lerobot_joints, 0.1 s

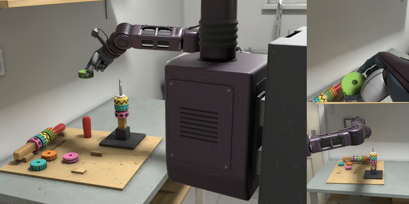R joints 103 62 -98 86 63 -51 97, 644 -338 275, 48 42 -77, 66 -75 0, 30, tips 13 10 104, 13 67 105, 5 38 53, -9 35 47, -18 35 43. Torso joints 661. Base. Camera -188 607 541, 50 -82 -29, -86 -51 -2
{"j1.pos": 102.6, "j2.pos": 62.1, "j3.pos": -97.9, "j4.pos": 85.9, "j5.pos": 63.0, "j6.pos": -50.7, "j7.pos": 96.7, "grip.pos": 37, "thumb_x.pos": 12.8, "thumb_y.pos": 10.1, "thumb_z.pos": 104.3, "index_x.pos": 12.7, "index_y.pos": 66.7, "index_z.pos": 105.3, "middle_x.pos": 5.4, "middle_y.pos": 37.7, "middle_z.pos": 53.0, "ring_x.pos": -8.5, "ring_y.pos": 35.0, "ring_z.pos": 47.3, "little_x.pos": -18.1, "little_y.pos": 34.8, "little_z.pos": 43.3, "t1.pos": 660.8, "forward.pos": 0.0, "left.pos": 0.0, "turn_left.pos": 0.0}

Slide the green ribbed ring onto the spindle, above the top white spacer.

{"j1.pos": 102.7, "j2.pos": 70.7, "j3.pos": -96.6, "j4.pos": 88.7, "j5.pos": 68.7, "j6.pos": -48.5, "j7.pos": 86.7, "grip.pos": 18, "thumb_x.pos": 13.6, "thumb_y.pos": 24.8, "thumb_z.pos": 102.4, "index_x.pos": 14.2, "index_y.pos": 52.0, "index_z.pos": 103.3, "middle_x.pos": 5.4, "middle_y.pos": 37.2, "middle_z.pos": 53.6, "ring_x.pos": -8.6, "ring_y.pos": 35.2, "ring_z.pos": 47.0, "little_x.pos": -17.7, "little_y.pos": 34.8, "little_z.pos": 43.2, "t1.pos": 660.8, "forward.pos": 0.1, "left.pos": -0.2, "turn_left.pos": 0.0}
